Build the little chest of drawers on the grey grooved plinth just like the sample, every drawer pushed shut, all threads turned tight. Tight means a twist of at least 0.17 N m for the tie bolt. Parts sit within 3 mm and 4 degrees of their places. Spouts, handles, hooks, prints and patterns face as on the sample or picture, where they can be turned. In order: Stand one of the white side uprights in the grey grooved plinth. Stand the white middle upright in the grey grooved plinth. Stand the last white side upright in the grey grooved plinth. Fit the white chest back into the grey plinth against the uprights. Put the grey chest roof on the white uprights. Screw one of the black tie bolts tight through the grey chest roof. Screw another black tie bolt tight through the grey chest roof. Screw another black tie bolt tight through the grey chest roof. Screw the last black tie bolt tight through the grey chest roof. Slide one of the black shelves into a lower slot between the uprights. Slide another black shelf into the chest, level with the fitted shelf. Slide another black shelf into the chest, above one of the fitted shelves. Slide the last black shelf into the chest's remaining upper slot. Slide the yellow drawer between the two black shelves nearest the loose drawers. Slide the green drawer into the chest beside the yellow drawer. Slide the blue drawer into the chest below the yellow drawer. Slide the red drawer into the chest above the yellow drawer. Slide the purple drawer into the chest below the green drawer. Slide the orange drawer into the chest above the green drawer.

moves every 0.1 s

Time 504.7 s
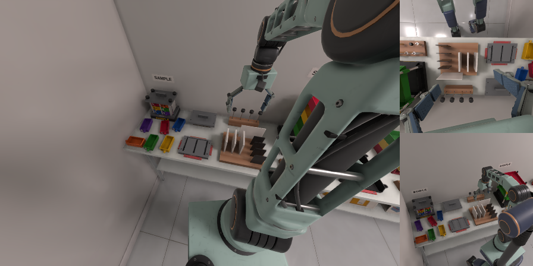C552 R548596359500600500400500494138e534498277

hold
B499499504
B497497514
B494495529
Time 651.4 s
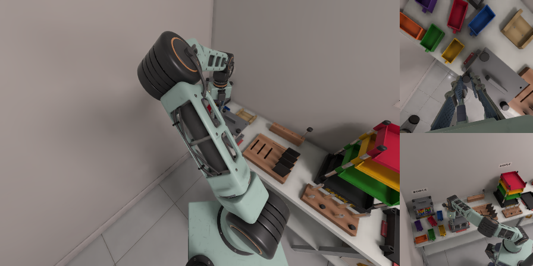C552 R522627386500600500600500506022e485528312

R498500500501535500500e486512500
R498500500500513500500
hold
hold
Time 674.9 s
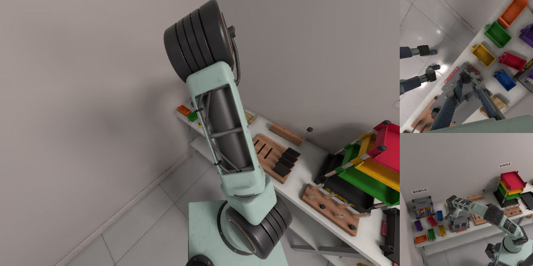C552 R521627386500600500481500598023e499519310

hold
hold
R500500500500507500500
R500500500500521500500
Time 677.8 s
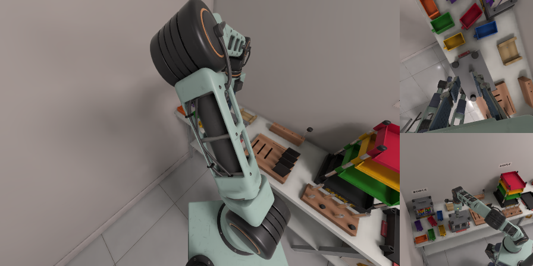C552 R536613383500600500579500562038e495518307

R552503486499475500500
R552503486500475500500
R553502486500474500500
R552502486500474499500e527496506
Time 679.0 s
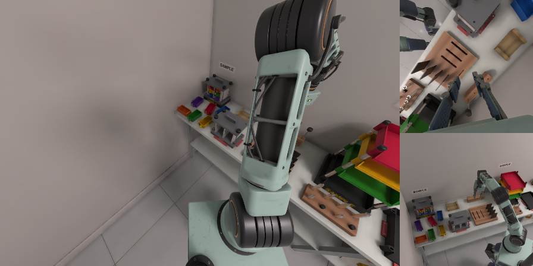C552 R603616364500600500477500597038e536515315

R552502486500474500500e532509507
R552502486500474500500
R551503487500475499500
R552502489500476499500
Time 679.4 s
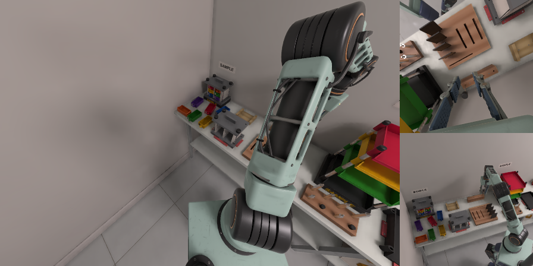C552 R625618359499600500442500582038e551519317

R551503495500478500500
R545504508500485500500
R534505520500494499500
R520507519
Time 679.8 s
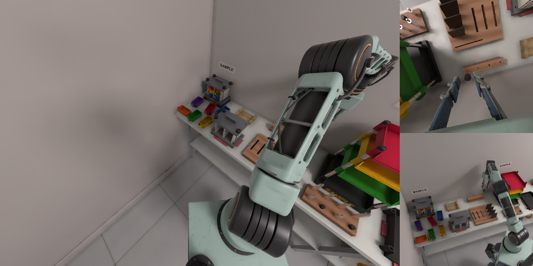C552 R643619363499600499428500570038e567530321

R509509510
R503506504501500499500
hold
hold
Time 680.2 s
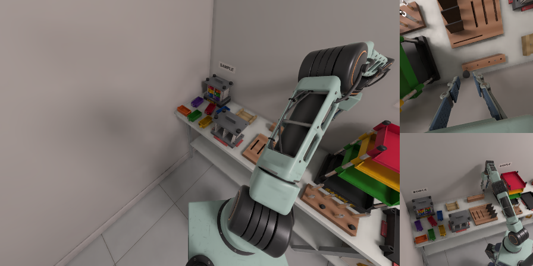C552 R645621365500600500429500570038e570533322

hold
hold
R500505499
R500510499
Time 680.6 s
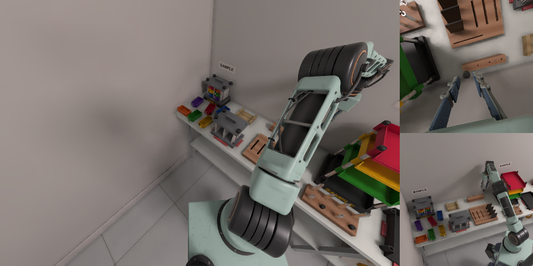C552 R644623364500600500429500570038e570533322

R500515500
R500516500
R500514500
R500509500
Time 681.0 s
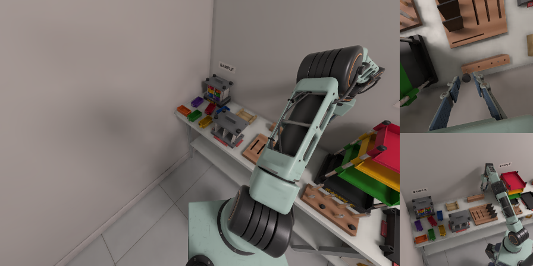C552 R644629364500600500429500570038e570535323

R500505500
hold
hold
hold
R500500500500500500462
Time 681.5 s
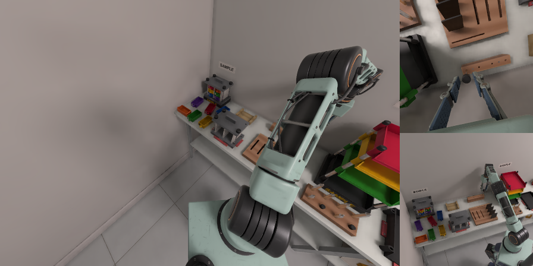C552 R644630364500600500429500570038e570535324

hold
hold
hold
hold
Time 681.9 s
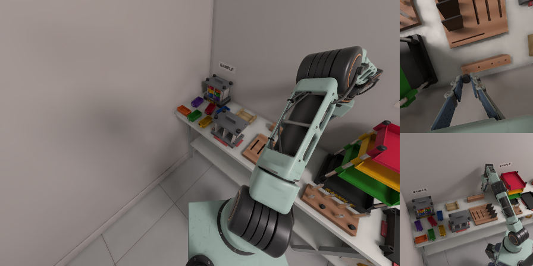C552 R644630364500600500429500570023e570535324

hold
R500495500
R500486500
R500473500
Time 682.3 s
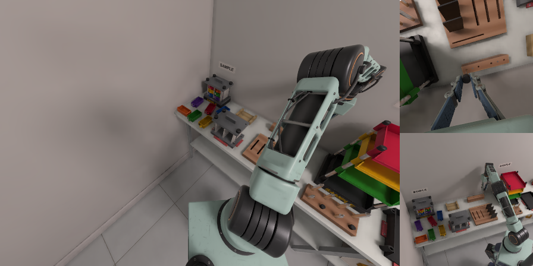C552 R644626364500600500429500570022e570535323

R500461500e497492495
R495455499e493489494
R486455500
R475457500
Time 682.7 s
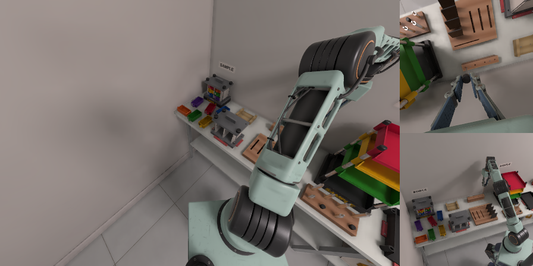C552 R640607364500600500429500570022e566529320

R466463499
R460467499499499501500
R457468500499495501500
R459474501499484501500
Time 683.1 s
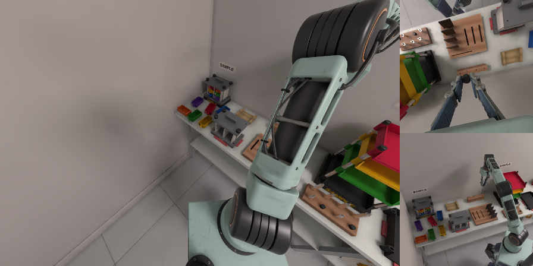C552 R623592364500600500424500565022e554517314

R462484502499469500500
R464491504499457500500
R465494504499452501500
R466496505499449501500
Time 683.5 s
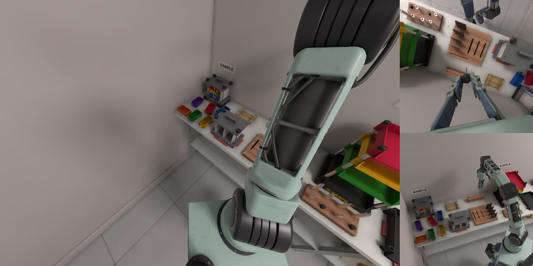C552 R608588366500600499400501506022e546510305

R467497505500449501500
R467497505500449501500
R467496505500448500500
R467496505499449500500
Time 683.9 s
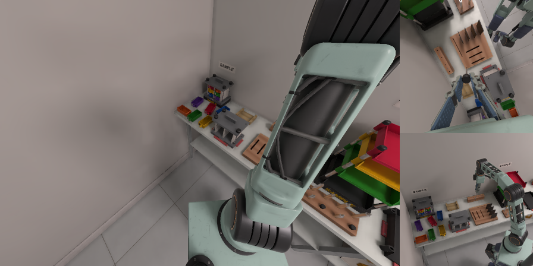C552 R593587368501600500424501435022e543505298

R466496505499449500500
R467496505500449501500
R466496505500448501500
R467496505499449501500
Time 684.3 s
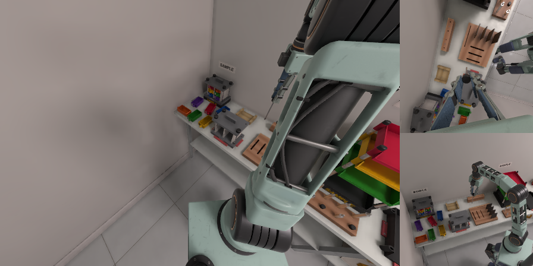C552 R579585370500600500491500400022e540503292

R467497505499449501500e492497494
R468497505500451501500
R471497504500456501500
R476500503500463500500
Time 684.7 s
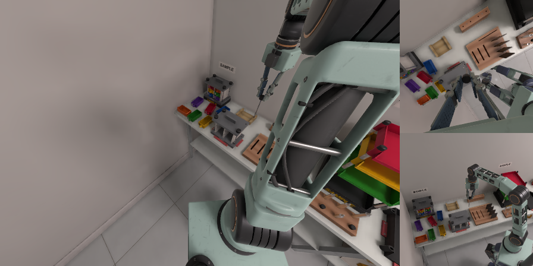C552 R565584372500600500557500418022e537502290

R482504502500471500500
R488509502500481501500
R495513501500491501500
R498512501
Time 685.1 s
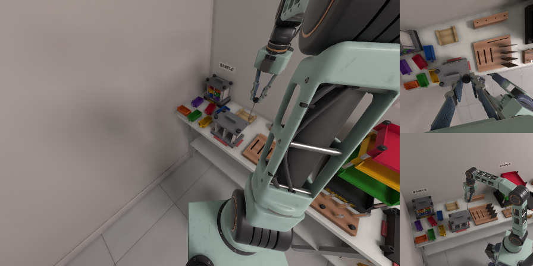C552 R561588372499600499575500434022e537502290

hold
hold
hold
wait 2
R501506501
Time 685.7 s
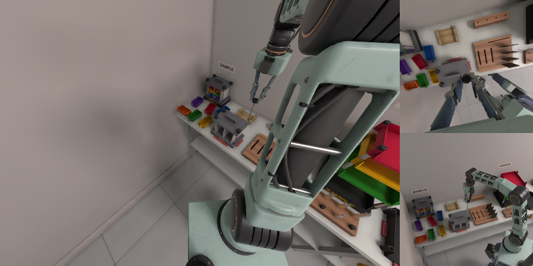C552 R561589373499600500575500434022e537502290

R501511503499500499500
R501515504
R501516504
R501515502
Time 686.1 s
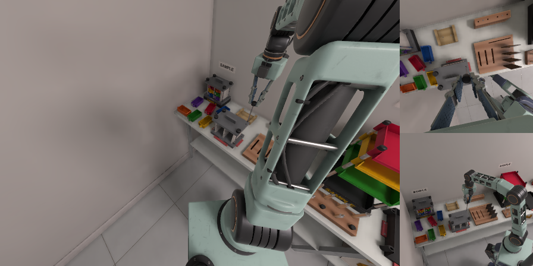C552 R561595374500600499575499434022e537503293

R501512501
R500511500
R500509500
R500505500
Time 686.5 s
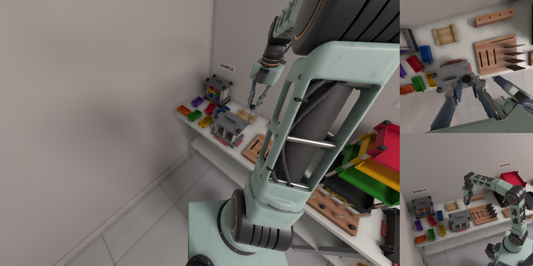C552 R561599374500600499575500434022e538503294

hold
hold
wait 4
R501500499
hold
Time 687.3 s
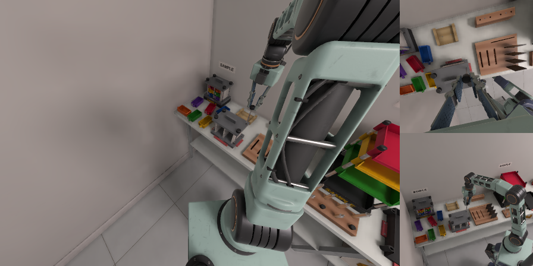C552 R561600374499600500575500434022e538503294

hold
R501500500
R501501500
R501508500
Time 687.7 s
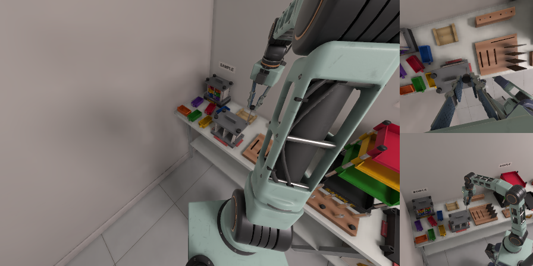C552 R562600374499600499575500434022e538503294

R501517499
R501530500
R500540500
R500542500
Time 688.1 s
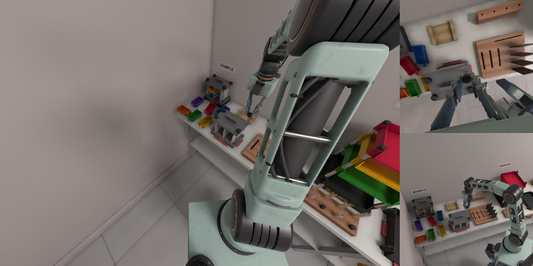C552 R562614374499600499575500434022e539505298

R500537499
R500527500
R500519500
R500513500
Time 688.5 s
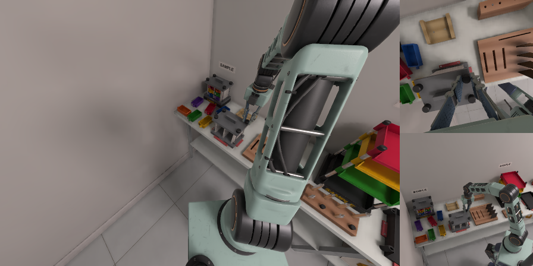C552 R562625374500600499575499434022e540508303

R500509500
R500505500
hold
hold
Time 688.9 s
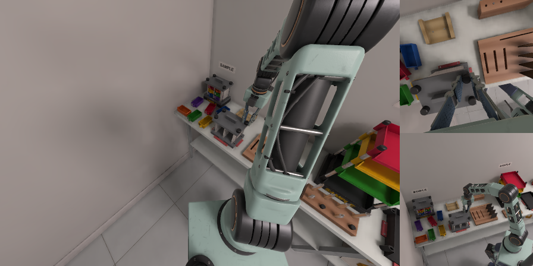C552 R562627374500600499575499434022e540508304

R500501500499517500500
R500501500500535500500e490501504
R500501500500549500500
R500501500500556499500
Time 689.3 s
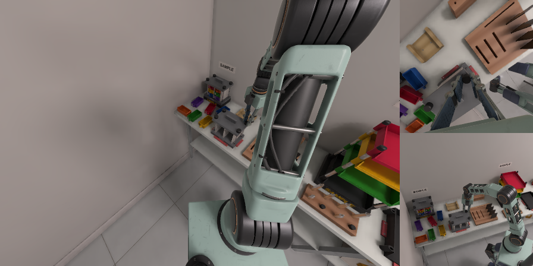C552 R562627374500600499529499404022e537509306

R499501500500559499500
R499501500500560500500
R499501500500560500500
R499501500500560499500e484503505
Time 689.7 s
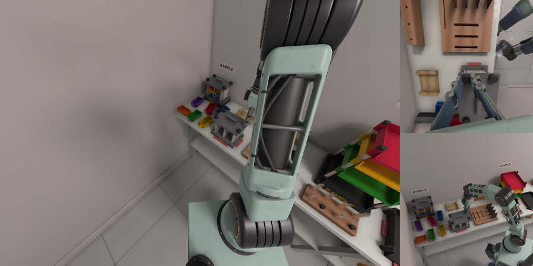C552 R562627374500600499444499417022e532509307

R499501501500560499500
R499501501500560499500
R500501501500560499500
R500501501501561499500e482505505
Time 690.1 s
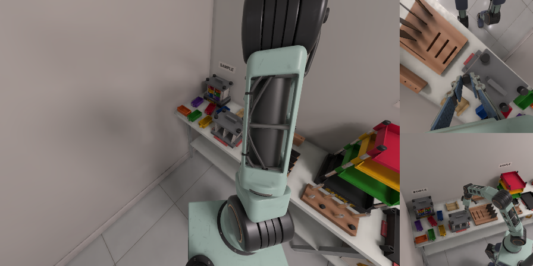C552 R562627374499600498400499492022e526511309

R500501501500560498500
R500501501500560498500
R500501501500560498500
R500501501500559498500
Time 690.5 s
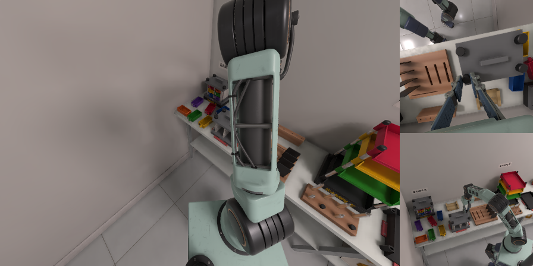C552 R562627374499600499431500573022e519513312

R500501501500560498500e477510508
R500501501499559498500
R500501500499559499500
R500501500499561499500e477515510
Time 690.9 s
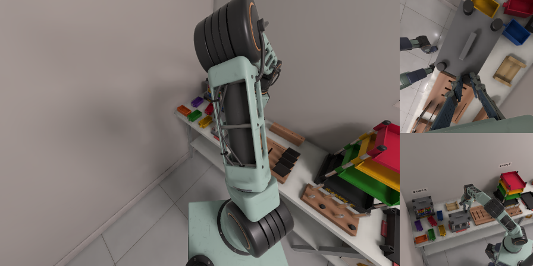C552 R562627374499600499513501599022e511517315

R500501500499561499500
R500501500499560499500
R500501500499559499500
R500501499499559499500e479520511
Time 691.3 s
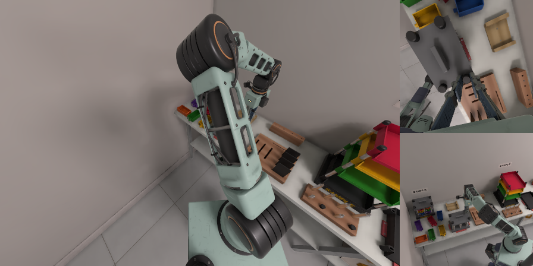C552 R562627374500600499586501552022e502524319

R500501499499560499500
R499501499499559499500
R499501500500560499500e482523510
R499501500500555499500
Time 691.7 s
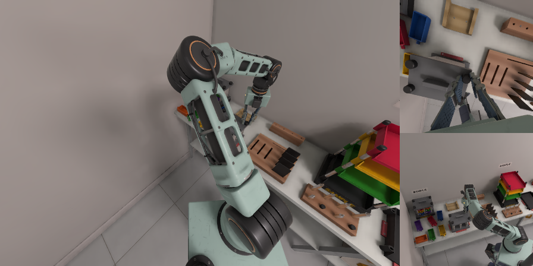C552 R562627374499600499594500466022e495533323

R499501500499535499500
hold
R499501500499502499500
hold
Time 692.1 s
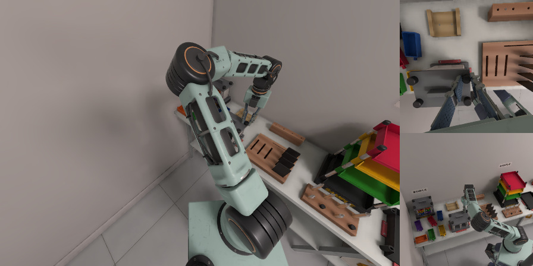C552 R562627374499600499585500447022e493536325

hold
R499501500500482499510
R499501500500463500500e505489495
R500500500499451500500
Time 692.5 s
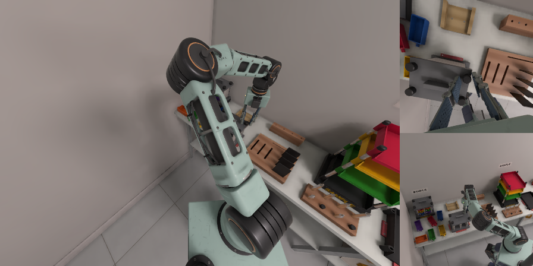C552 R562628374499600499598500480033e494534324

R501500500499445500500
R501499500500441500500
R501499500500440500500
R500499500500440500500e517483490
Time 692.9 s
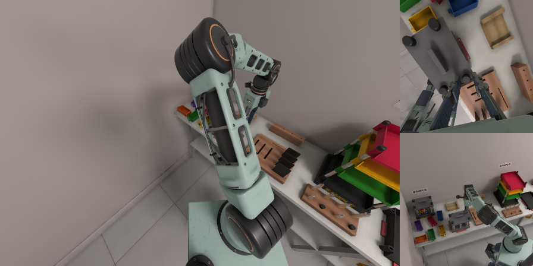C552 R562628374500600499578501563033e501525320

R500500500500440501500
R500500499500440501500
R501499500500441500500
R500499500500441500500e518488492
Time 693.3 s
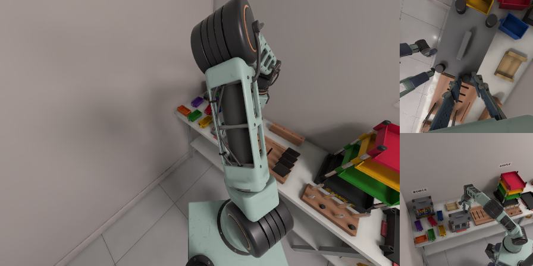C552 R562627374500600499500501600033e510518315

R500500500500440500500
R501500500500441501500
R501500500499440501500
R500500500499441500500
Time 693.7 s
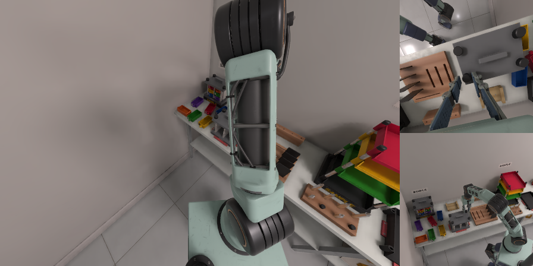C552 R562627374500600498422501563033e518514312

R500500500500441500500e514494494
R500499500500441501500
R500499500500440501500
R501500500500440500500
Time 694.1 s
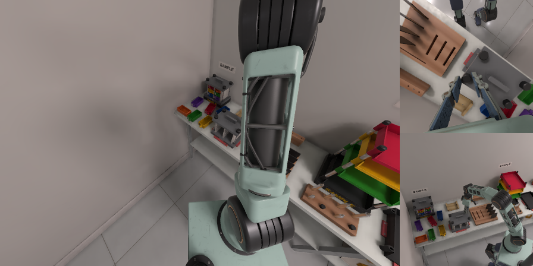C552 R562627374500600499402500479033e525511309

R500500500500441500500
R500500500499441500500
R500500500499440500500e511498497
R500500500500441501500
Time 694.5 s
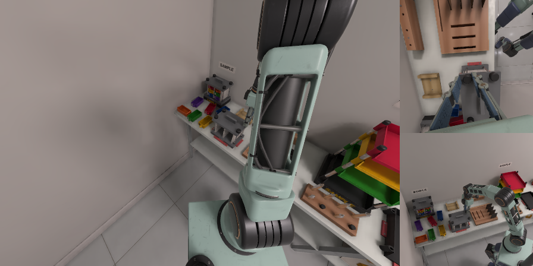C552 R562627374500600499455499411033e531509307

R500500500500441501500
R501500500500440500500
R500500500499440500500
R500499500499440501500
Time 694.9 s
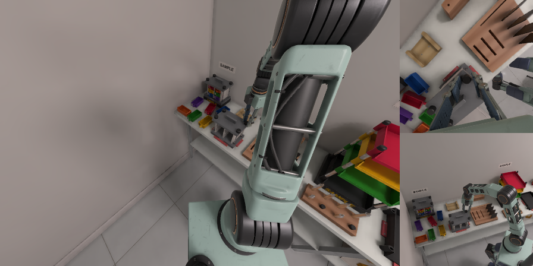C552 R562627374500600499541499409033e537509305

R501499500500444501500e509499497
R501500500500465500500
R499501500500487500500
hold
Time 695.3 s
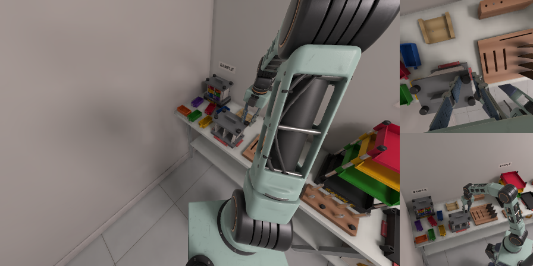C552 R562627374500600499575499434033e539508305

R500500499
R500500499500501500467
R500500500
hold
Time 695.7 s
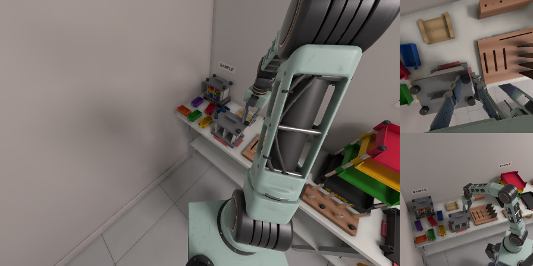C552 R562627374500600499575500434024e539508305

hold
hold
hold
R501499499500503500500
